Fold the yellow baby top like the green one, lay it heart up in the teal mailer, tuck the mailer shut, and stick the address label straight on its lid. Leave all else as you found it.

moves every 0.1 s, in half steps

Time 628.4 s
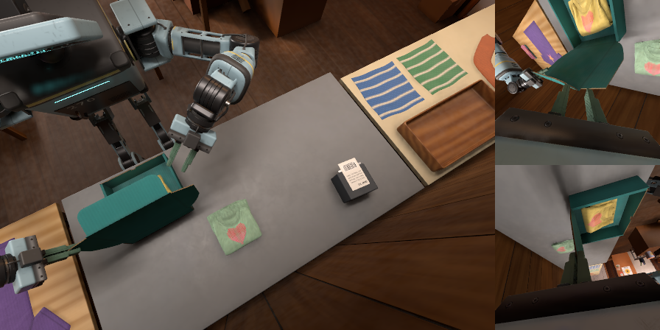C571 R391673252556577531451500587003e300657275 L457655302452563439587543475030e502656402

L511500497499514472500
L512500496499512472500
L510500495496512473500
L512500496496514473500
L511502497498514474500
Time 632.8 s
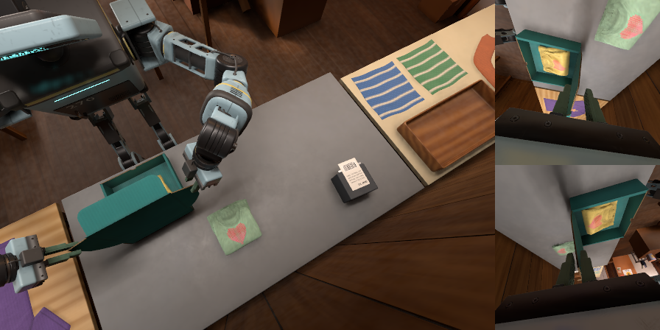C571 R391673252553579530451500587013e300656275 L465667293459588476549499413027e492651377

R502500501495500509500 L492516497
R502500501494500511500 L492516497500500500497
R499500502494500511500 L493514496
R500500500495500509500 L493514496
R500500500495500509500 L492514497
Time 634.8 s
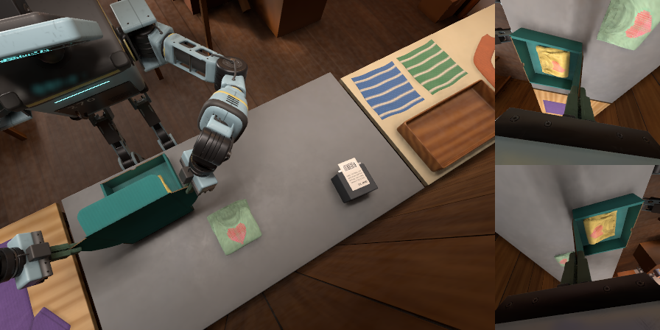C571 R391673252541588523451500587003e305651275 L461674292459588477549500413003e492654376

L500500500500500500506
hold
hold
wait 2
R499500502500506500500 L499500502498494499500
R499500504500512500500 L499500504498488499500
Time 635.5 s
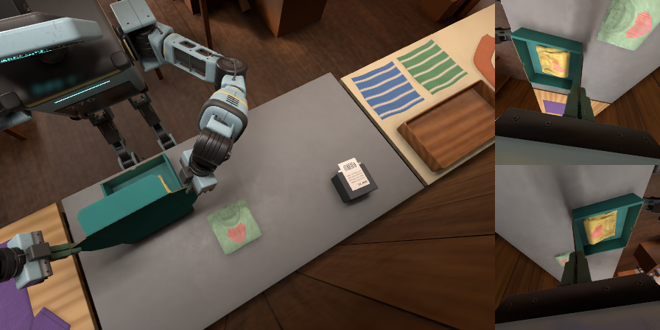C571 R391673252542588522453500588003e304651275 L461674292459588476550500413003e492654376

R498500506500514500500 L498500506500486500500
R497500508500514500500 L496500505500486500500
R496500507502516501500 L496500505499484502500
R497500508502518501500 L496500505499482502500
R498500506500518500500 L496500505499482502500
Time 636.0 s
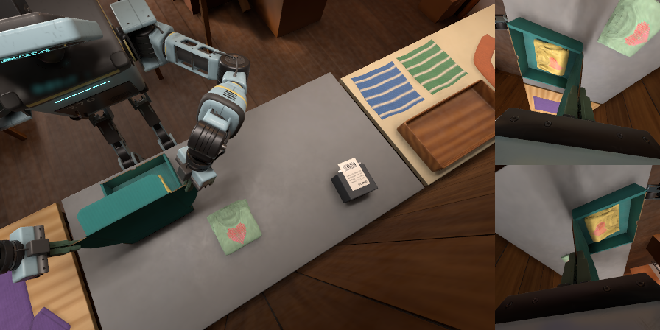C571 R390673254544588516466500594003e300651275 L461674293463588471562500422003e494654380

R497500508500518500500 L494500504500482500500
R497500508502520501500 L494500506500480500500
R497498508502520501500 L494500506500480500500
R499498508500520500500 L494500504498480499500
R499498508500522500500 L494500504500478500500
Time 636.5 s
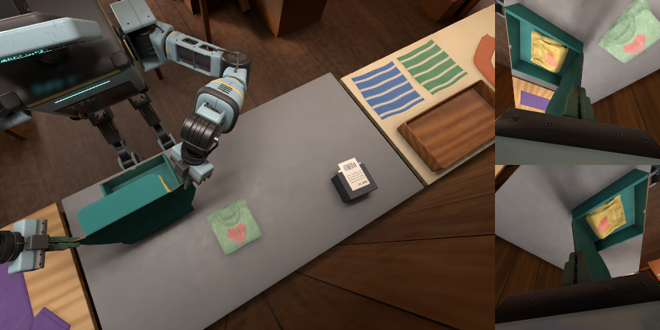C571 R390673256547588508482500598003e295651276 L459674295469588465575500433003e496655383

R499500508502522501500 L492500506500478500500e506492515
R499500508502522501500 L492500506500478500500
R501500511500524500500 L492500506500478500500
R501500511500524500500 L492500504499476502500
R501498511502524501500 L492500504499476502500
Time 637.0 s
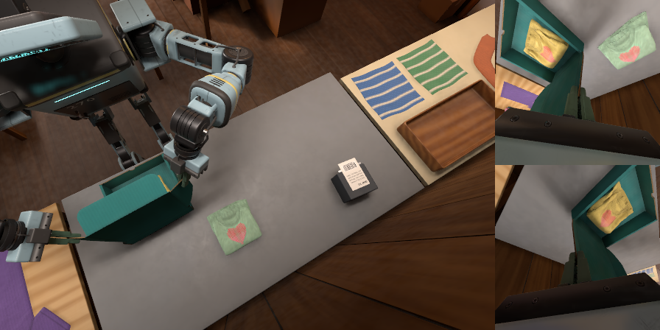C571 R389673258547588498503501600003e292650277 L457674296476588459587500450003e497653386

R501498511502524501500e493484502 L491500503500476500500
R501498511500524500500e493484502 L491500503498476499500
R503500509500524500500 L491500503498476499500
R503500509502524501500 L491500503500476500500
R503500509502524501500 L491502503500476500500
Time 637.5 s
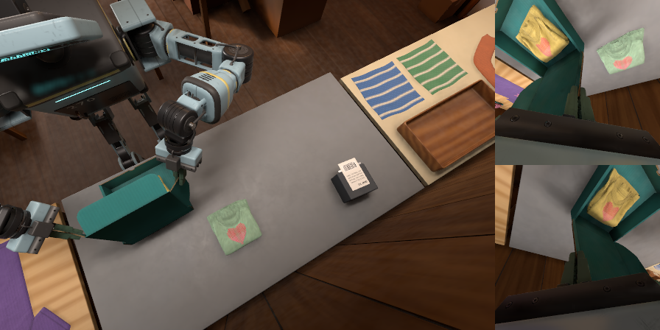C571 R390673260546588488525501597003e291647277 L455674297486588455596500471003e497652386

R503498509502524501500 L489500503499476502500
R504498512502524501500 L489500503499476502500e497486497
R505500510502524501500 L489500501500476500500
R505500510500524500500 L490500499500476500500
R505502510502524501500 L490504499500476500500
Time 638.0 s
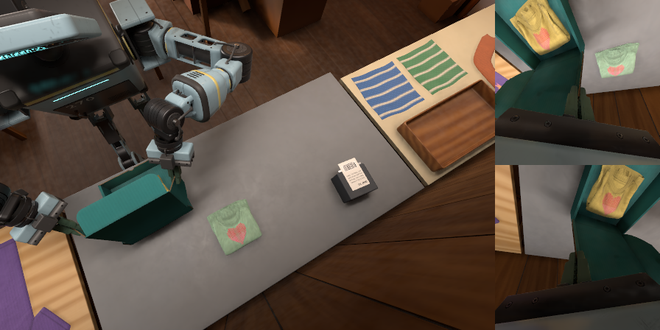C571 R391673263541588477546501589003e293644277 L453674298497588453600500493003e496649385

R505500510502524501500 L489500501500476500500
R508500509500524500500 L489500501500478500500
R508500509500524500500 L490502499498478499500
R506500508503522499500 L490502499498476499500
R506500508503522499500 L491500497500478500500
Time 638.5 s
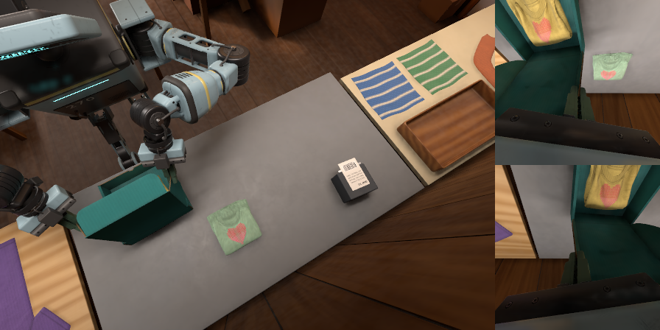C571 R392673265536588469565501576003e297642277 L450674298507588453599500516003e494647381

R506500506502522501500 L491500497499478502500
R508498507502522501500 L492502497499478502500
R508500507502522501500 L492502497500478500500
R506500506502520501500 L491502497500480500500e489488482
R506500506502520501500e520486503 L491502495500480500500e489484482
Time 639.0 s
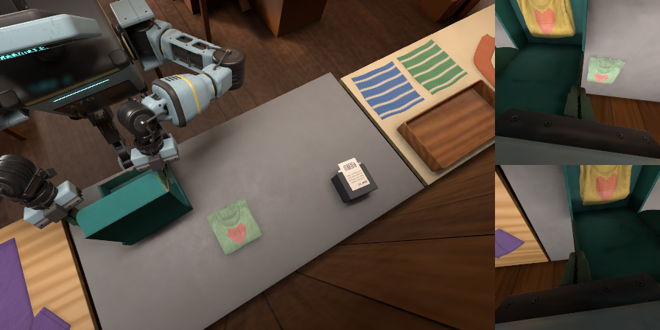C571 R394673267528588462579501561003e303640277 L448674297516588455594500535003e490645376

R509500505501520498500 L493502496500480500500
R509498505500520500500 L493502496500480500500
R507498504500518500500 L493502496499482502500
R507500504501516498500 L495502496499484502500
R507500504501516498500 L495502496500484500500
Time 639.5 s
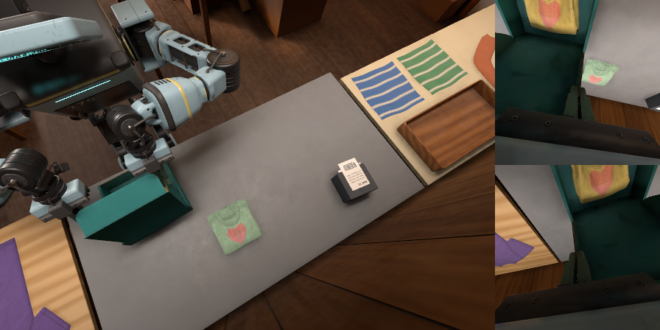C571 R395673268521588458589501546003e309638277 L446674296524588459586501551003e487643372

R507500504502516501500 L495502496500484500500
R508500503502516501500 L495502496500484500500
R506500502500514500500 L495502496500486500500
R505500504500512500500 L495502496500488500500
L497502497500492500500
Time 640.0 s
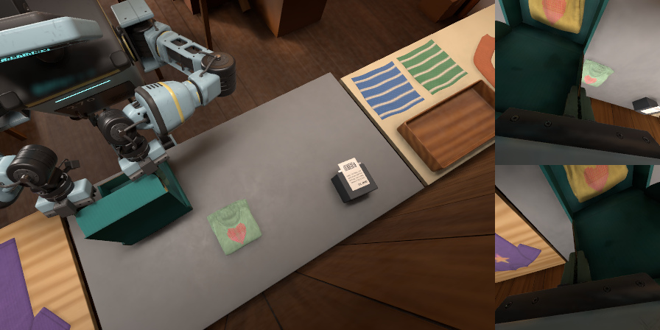C571 R397673269515588455594501534003e314637277 L445674296530588462578500562003e484642368

hold
hold
hold
R503500499 L501502498
R503500497 L501502496 B499500500
R504500495 L504502493 B497500500
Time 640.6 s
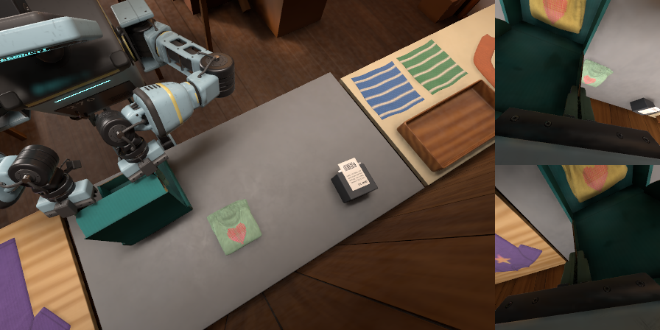C571 R397673268515588455594501533003e314637278 L444674295530588463577500564003e483642367

R504500493 L505502491 B495500500
R508500490 L506502487 B493500500
R509500486 L509502486 B492500500
R509500484 L510502482 B491500500
R510500482 L511502480 B490500500
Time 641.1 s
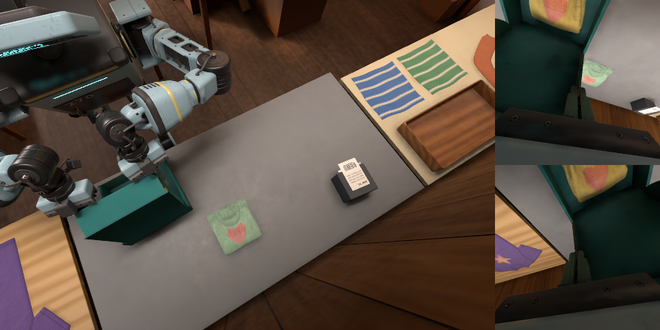C571 R397673268515588455594501533003e314637281 L445674295530588463578500563003e481642370

R513500479e506494502 L512502477 B488500500
R514500477 L512502477 B487500500
R514500477 L515500475 B486500500
R515500473 L515500473 B485500501
R515500473 L516500472 B485500501
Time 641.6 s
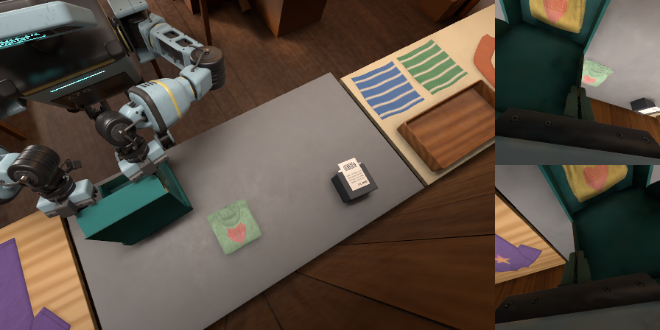C571 R397673268515588456594501533003e313637287 L445674295530588463577500563003e476643374

R516500472 L516500472 B484500500
R518500472 L516500470 B483500500
R516500472 L516500470e492496493 B483500500
R516500470 L516500470 B483500500
R518500470 L516500470 B484500500
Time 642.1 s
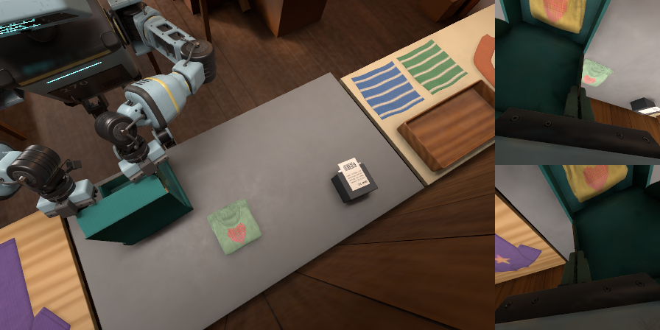C571 R397673268515588456594501533003e313638295 L445674295530588463577500563003e469642379

R516502472500502500500 L515500469 B484500500
R516502472 L516500470 B484500500
R516502472 L513500473 B484500500
R515502473 L513500475 B485500500
R515502475 L513500473 B486500500
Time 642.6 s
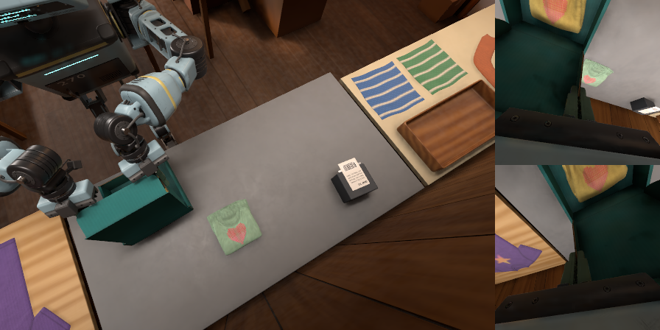C571 R397673268515588456594501533003e314639303 L445674295530588463577500563003e462643383

R514502477 L513500475 B487500500
R513502479 L512500477 B488500500
R511502480 L511500480 B489500501
R510502482 L510498482 B490500501
R509502484 L509498484 B491500500
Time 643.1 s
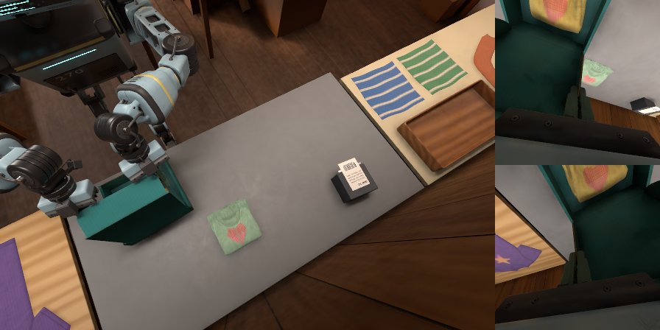C571 R398673268515588456594500533003e315640310 L445674295530588463577500563003e455643386

R508502488 L508498488 B493500500
R505502491 L505498491 B495500500
R504502493 L503500492 B496500500
hold
hold
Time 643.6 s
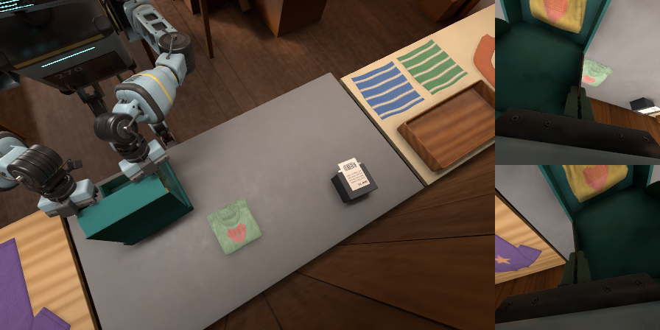C571 R398673269515588456594500533003e316640313 L445674296530588463577500564003e453643387

hold
R497502503496500499500 L497502503496500499500
R494504511493500496500 L494504511493500496500
R491506514491500495500 L491506514491500495500
R492506516491500495500 L491506516491500495500
